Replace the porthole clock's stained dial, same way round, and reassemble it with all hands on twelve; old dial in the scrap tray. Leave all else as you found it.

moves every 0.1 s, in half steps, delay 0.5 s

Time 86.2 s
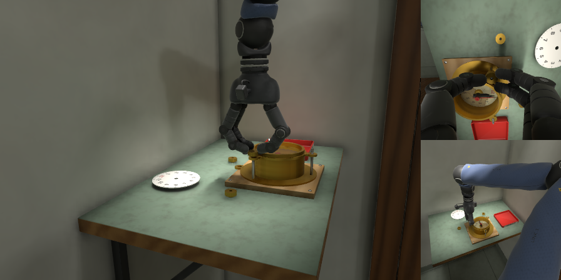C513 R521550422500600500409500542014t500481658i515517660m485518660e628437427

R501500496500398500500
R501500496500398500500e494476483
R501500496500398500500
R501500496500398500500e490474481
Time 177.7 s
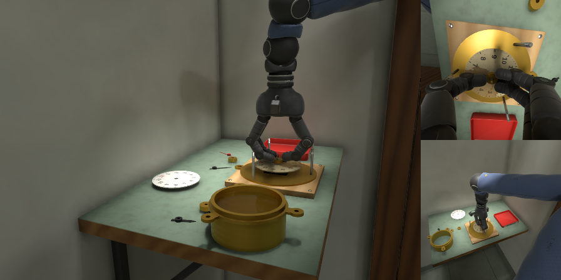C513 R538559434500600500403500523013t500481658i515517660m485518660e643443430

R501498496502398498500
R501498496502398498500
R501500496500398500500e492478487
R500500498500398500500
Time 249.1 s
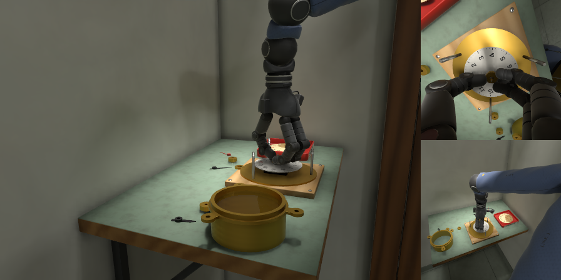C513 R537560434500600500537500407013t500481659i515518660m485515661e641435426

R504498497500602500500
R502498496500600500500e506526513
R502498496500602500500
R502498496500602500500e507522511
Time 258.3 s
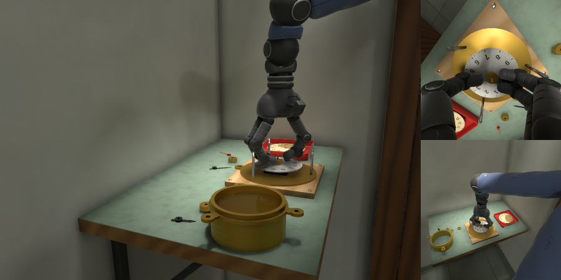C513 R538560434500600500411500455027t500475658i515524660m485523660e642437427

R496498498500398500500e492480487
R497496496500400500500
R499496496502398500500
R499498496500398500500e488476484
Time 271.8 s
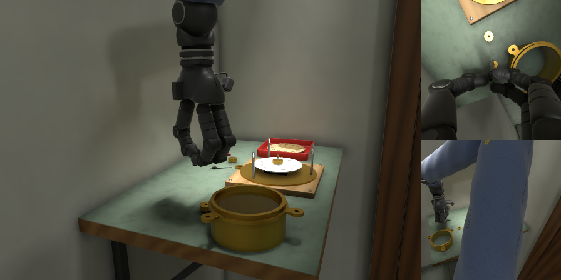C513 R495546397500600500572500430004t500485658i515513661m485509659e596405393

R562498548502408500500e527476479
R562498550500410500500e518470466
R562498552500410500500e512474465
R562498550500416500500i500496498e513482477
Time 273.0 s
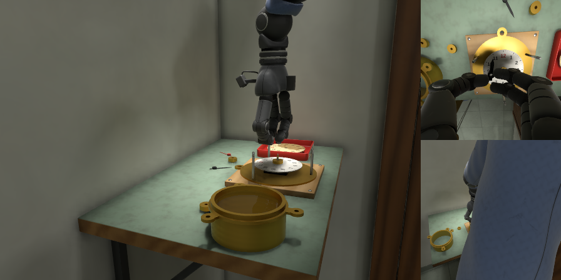C513 R535547430499600500544501590004t500485658i515513661m485509659e615391382

hold
hold
hold
hold
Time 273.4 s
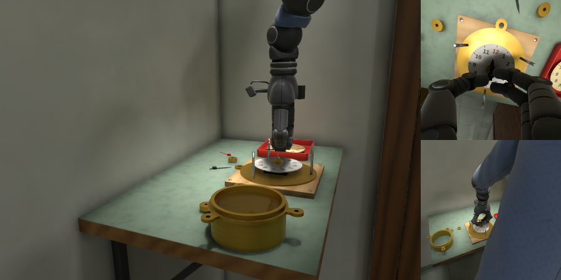C513 R540553434499600500527500596004t500485658i515513661m485509659e620396390

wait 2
R498498498e502510512
R498502498e509516521
R498506498e511520528
R498510500e508522529
R498510498e508522529
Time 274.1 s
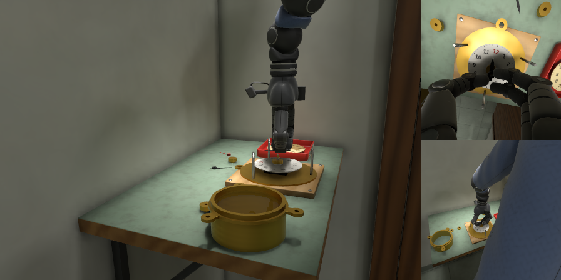C513 R539553434500600500528500596004t500485658i515513661m485509659e620396390

R498508498e511522528
R500504498e513522526
R500504498e511520524
Re504514517
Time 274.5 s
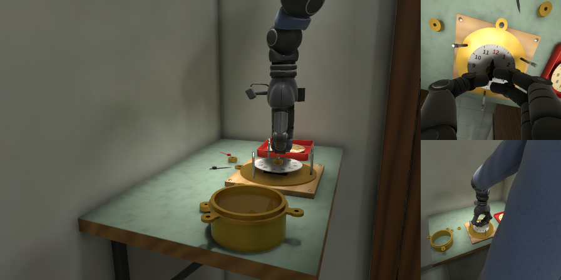C513 R539554434499600500528500596004t500485658i515513661m485509659e623399394

hold
hold
hold
hold
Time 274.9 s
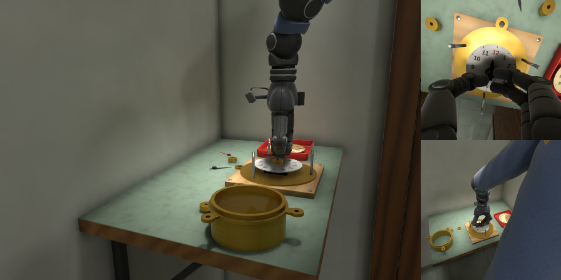C513 R539556434499600500528500596004t500485658i515513661m485509659e625402398

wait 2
R499498496e504512513
R499500496e510518519
R500504498e513522526
R500506498e511524526
R500504498e511524524
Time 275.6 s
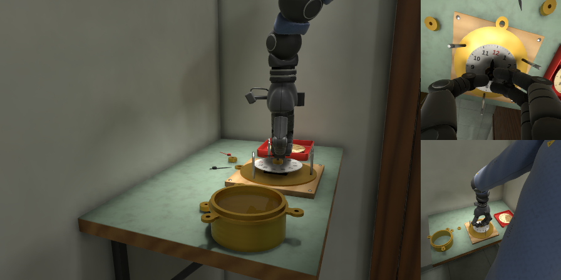C513 R539556434500600500528500596004t500485658i515513661m485509659e626403399

R498502498e509522521
Re506516517
hold
hold
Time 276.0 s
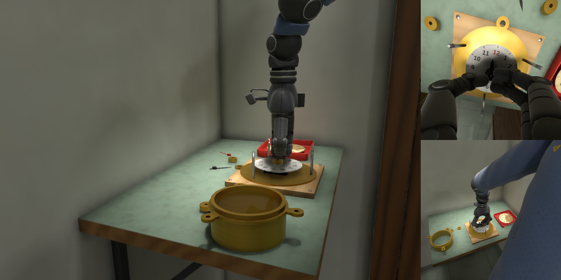C513 R539558434500600500528500596004t500485658i515513661m485509659e628406403

Rt500502500i500497498
Rt500501500i500499499
Rt500499500i500501500m500501500
Rt500498499i500503500m500503500
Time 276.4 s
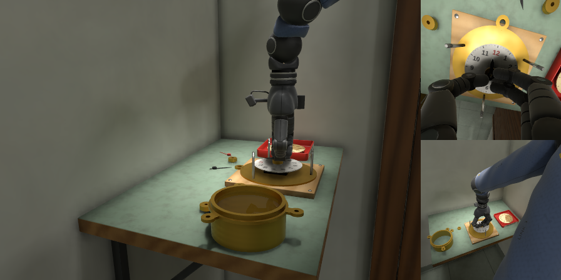C513 R539558434499600500528500596004t500485658i515513661m485509659e630408405

Rt500496499i500504500m500504500
Rt500497500m500506501
Rm500505501
hold
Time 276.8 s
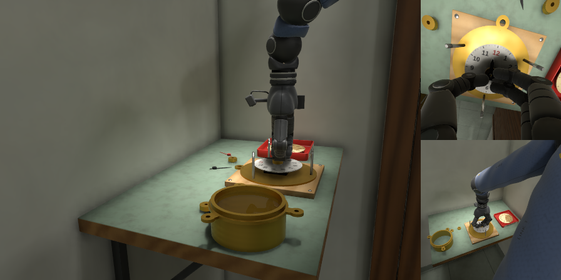C513 R539558434500600500528500596004t500485659i515513660m485509659e630408405

Rm500502500
Rm500501500
hold
hold
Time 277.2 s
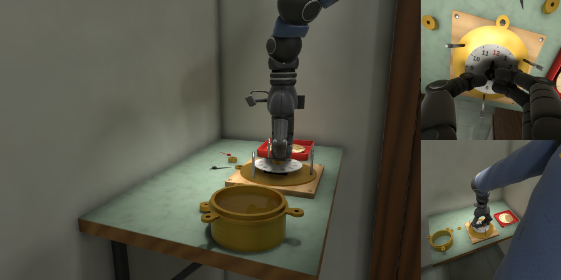C513 R539558434500600500528500596012t500481658i515517660m485515660e630408405

R499488496e505506507
R499478496e515508508
R500474498e519510510
R498476498e515512512
R493484491500504498500e508514515
R488492484500508498500e502520518
R482498480500510500500e499522520
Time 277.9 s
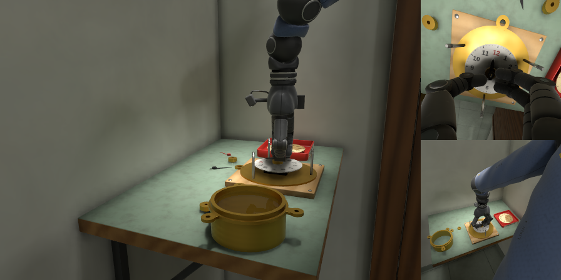C513 R539557434500600500528500596013t500481659i515517660m485517660e632409406

R484498482500508500500e499522520
R491500489500506500500e498518516
R495506493
R499512496
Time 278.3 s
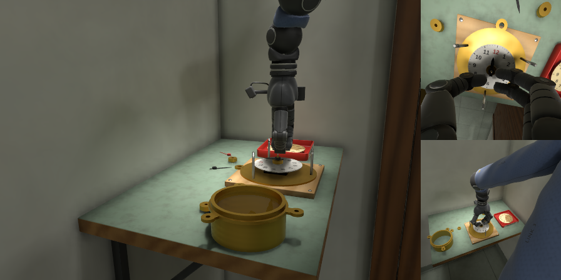C513 R539553433500600500529500596013t500481659i515517660m485517660e634411408

R500516498
R500516498
R498514498
R498508498
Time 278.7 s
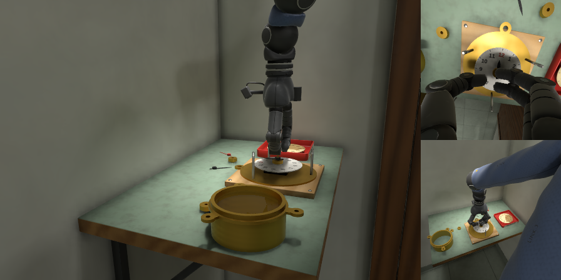C513 R536553430500600500534500594013t500481659i515517660m485517660e634414411

R498506498
hold
hold
hold
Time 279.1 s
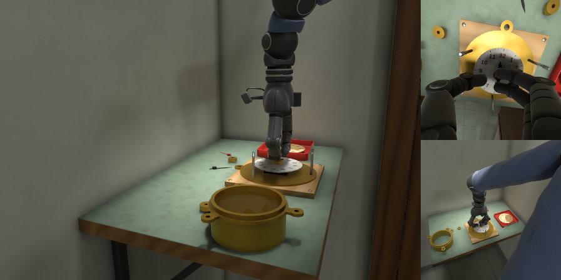C513 R536557430500600500535500594013t500481659i515517660m485517660e633416412

R498500498500510500500
R498500498500518500500m500501501
R498500498500514500500
hold
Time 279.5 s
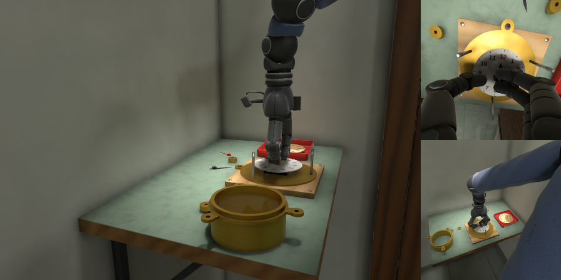C513 R536558430500600500535500594013t500481659i515517660m485516660e633416413

R500500498500502498500
Rm500501501
hold
hold
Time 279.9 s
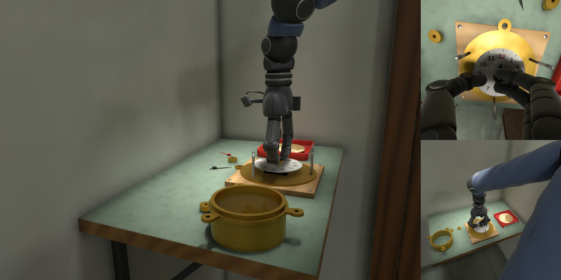C513 R536558430500600500542500591013t500481659i515517660m485517660e633417413

R498500498500502500500i500501501
R498500498500504500500
hold
Rm500502501
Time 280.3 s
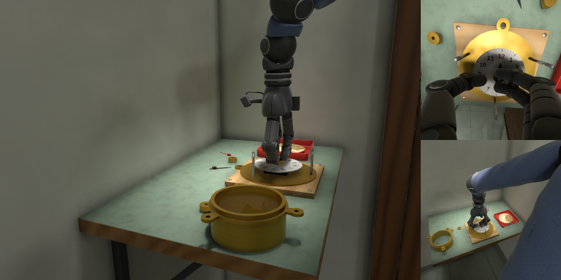C513 R536558430500600500543500590013t500481659i515517660m485517660e632417413

R500508498
R500516498
R499524496i500502502
R499530496
R499530496i500503504m500503504
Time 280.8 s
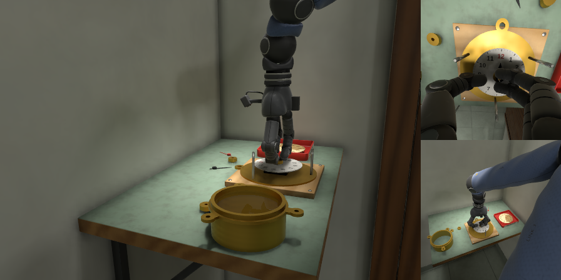C513 R536558430500600500544500590013t500481659i515517660m485517660e632417413

Ri500503506m500503506
Ri500504507m500504507
Ri500505508m500505508
R499524494496500501500i500506508
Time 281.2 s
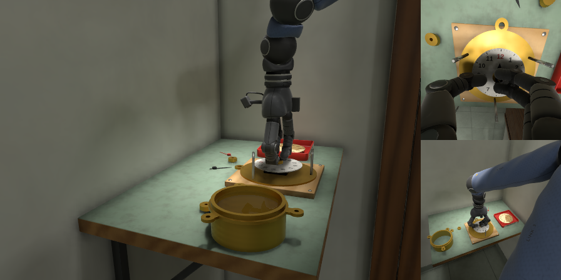C513 R536559431500600501545499590013t500481659i515516657m485516657e632418414

R499510494i500507509m500506509
R499496494
R499484494i500507508m500506508
R500472498m500506505
R506456503i500505502e518480484
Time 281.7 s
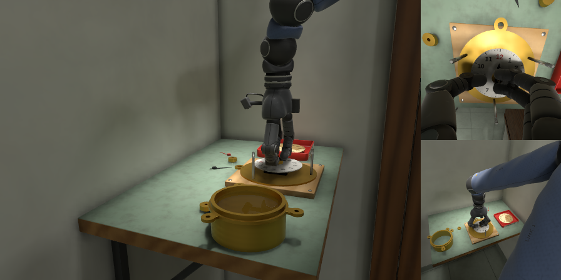C513 R536559431500600502545498589011t500481659i515515657m485515657e632418414

R511448507i500498496m500498496
R515460510i500496495m500496495
R513484512i500496495m500496495
R507496509
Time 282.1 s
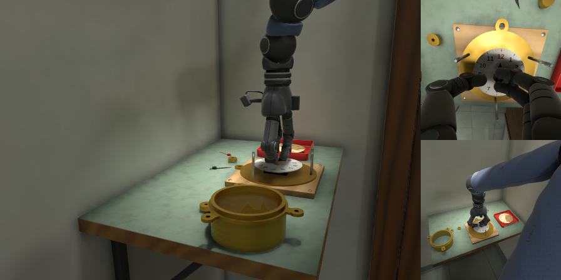C513 R536557430500600501545499589016t500481659i515520665m485519665e633417413

hold
hold
hold
hold
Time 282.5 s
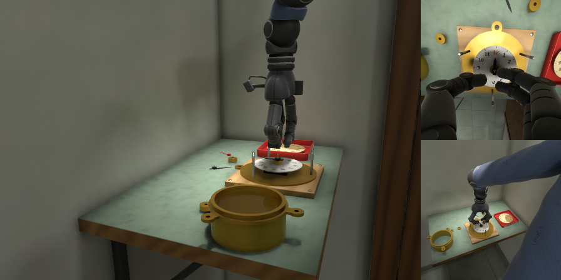C513 R538549432499600500545500589015t500481659i515519662m485518662e638413410

hold
R481486506500512500500t500499500i500501500m500501500
R464474516500528500500
R444476525500558498500
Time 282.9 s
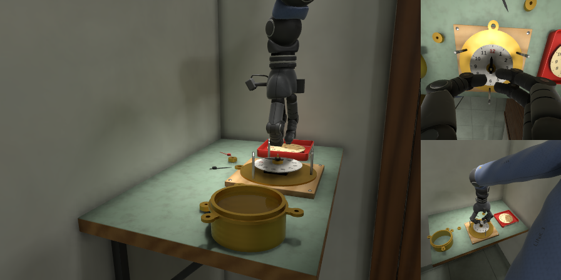C513 R539549433500600500545500590014t500481659i515517660m485517660e638413410

R438488530500584498500
R440506531500598500500e450544532
R446514527502598500500
R451520524502600500500
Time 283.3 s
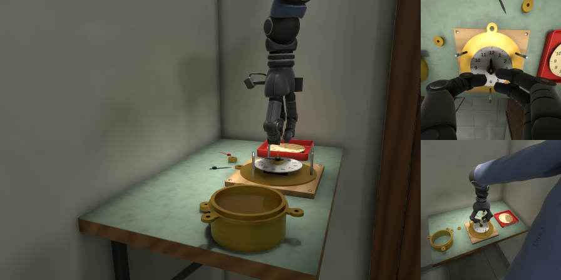C513 R536546435500600500553500585015t500480659i515518660m485518660e636413410

R453522520502600500500
R455526521502602500500
R455526521502600500500e460556531
R455526521502598500500e458554527
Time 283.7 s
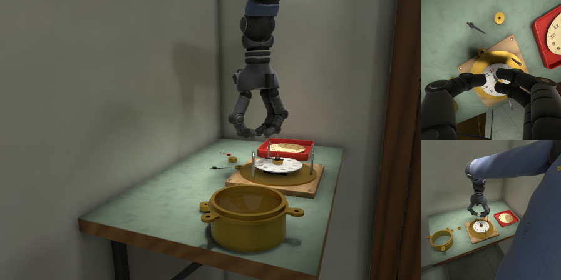C513 R524547442500600499594500535015t500480659i515518660m485518660e626420415

R453526520502600500500e456558527
R451528522502600500500e456564527
R451530524502600500500e453564524
R450534526502592500500e446552513
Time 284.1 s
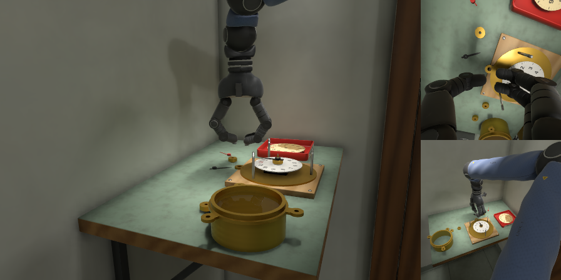C513 R514552447500600499593500464016t500480659i515518660m485518660e618432422

R453534522500578500500e446530499
R466528514502550500500e458520497
R481516506502522500500
R494508501
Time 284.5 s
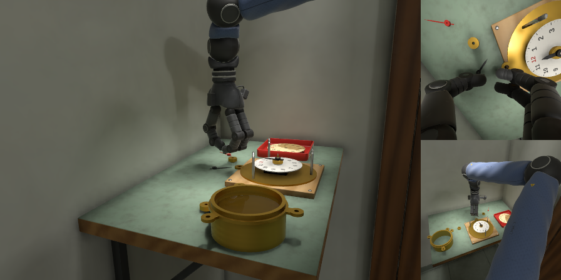C513 R504558452500600500546500411016t500480659i515518660m485518660e608444427

hold
hold
hold
hold
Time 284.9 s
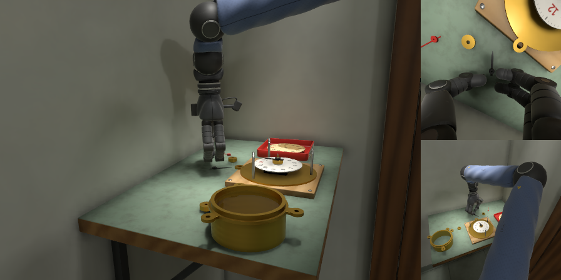C513 R497565456501600500508500400016t500480659i515518660m485518660e600448427

hold
R501508494500496500500
R501518492500490500500
R501520494
R500516498
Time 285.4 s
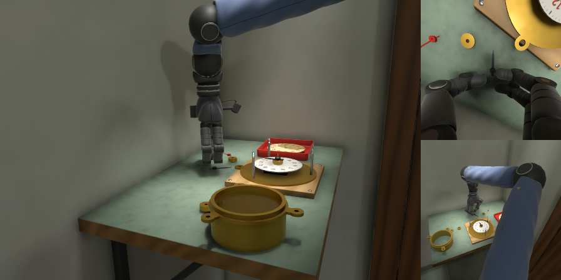C513 R497565456500600500508500400016t500480659i515518660m485518660e600449428

R498512498
R498508498
hold
hold
Rt500505500i500495500m500495500
